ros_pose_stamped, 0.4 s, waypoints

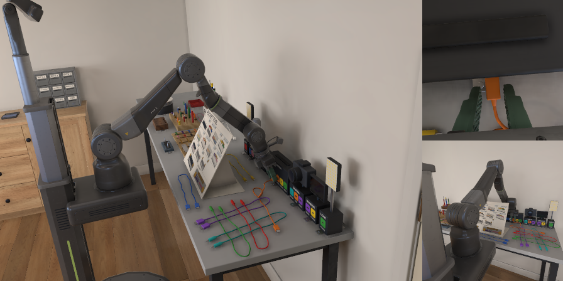R 709 -139 851, 35 -3 -94, -6 -100 1, 26. Base. Camera 24 -1458 1619, 28 89 -37, 94 -33 -7
pose: {position: {x: 0.7091, y: -0.1393, z: 0.8514}, orientation: {x: 0.984, y: -0.027, z: 0.177, w: 0.011}}
gripper: {position: 0.0257}
base: {forward: 0.0000, left: 0.0000, turn_left: 0.000}

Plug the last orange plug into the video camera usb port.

pose: {position: {x: 0.6833, y: -0.1754, z: 0.8950}, orientation: {x: 0.984, y: -0.064, z: 0.166, w: 0.017}}
base: {forward: 0.0002, left: -0.0001, turn_left: 0.000}
